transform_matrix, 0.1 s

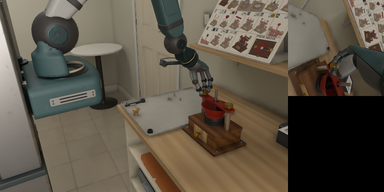R 552 -31 170, 11 -27 -96, 96 29 3, 18, tips 16 30 123, 23 62 125, 6 64 125. Base. Camera -37 -667 525, 42 81 -40, 88 -48 -4
matrix: -0.270 0.956 0.114 0.552 0.917 0.291 -0.271 -0.031 -0.292 0.031 -0.956 0.170; gripper: 0.018; thumb: 0.016 0.030 0.123; index: 0.023 0.062 0.125; middle: 0.006 0.064 0.125
base: 0.000 0.000 0.000

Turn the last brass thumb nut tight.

matrix: -0.168 0.983 0.067 0.552 0.964 0.178 -0.197 -0.032 -0.206 0.032 -0.978 0.171; gripper: 0.003; thumb: 0.018 0.058 0.112; index: 0.021 0.047 0.119; middle: 0.006 0.049 0.118
